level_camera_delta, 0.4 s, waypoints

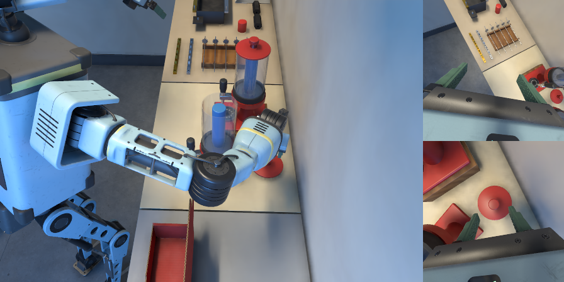R 197 998 821, 10 95 29, 95 0 -32, 65. L -209 722 1237, 39 81 45, 75 0 -66, 110. Base. Camera 1106, 0 76 66, 100 -1 0

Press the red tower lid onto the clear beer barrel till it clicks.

R502514502501498501500 L499501500 B500500500
